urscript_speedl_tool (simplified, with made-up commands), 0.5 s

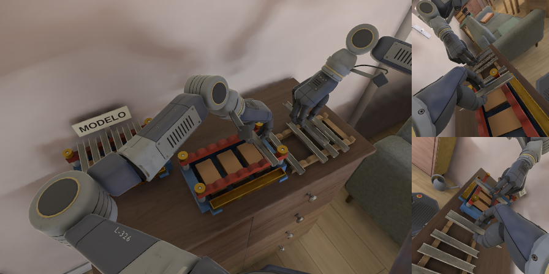R 245 553 491, -3 100 -2, -90 -4 -44, 15, tips 15 30 124, 24 60 125, 6 60 125, -10 42 56, -22 41 51. L 95 532 419, 4 100 2, -90 4 -43, 16, tips 15 -32 124, 23 -63 125, 6 -63 125, -10 -42 56, -22 -41 51. Base. Camera 1588, -5 78 62, 100 7 0

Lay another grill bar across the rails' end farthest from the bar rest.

right: speedl(in_tool([-0.008, 0.227, -0.041, 0.00, 0.00, 0.00]), a=5)
right: rq_move(253)
right: set_thumb([0.000, 0.000, 0.000])
right: set_index([0.000, 0.000, 0.000])
right: set_middle([0.000, 0.000, 0.000])
right: set_ring([0.000, 0.000, 0.000])
right: set_little([0.000, 0.000, 0.000])
left: speedl(in_tool([-0.007, 0.226, 0.003, 0.00, 0.00, 0.00]), a=5)
left: rq_move(253)
left: set_thumb([0.000, 0.000, 0.000])
left: set_index([0.000, 0.000, 0.000])
left: set_middle([0.000, 0.000, 0.000])
left: set_ring([0.000, 0.000, 0.000])
left: set_little([0.000, 0.000, 0.000])
set_base([0.000, 0.000, 0.000])
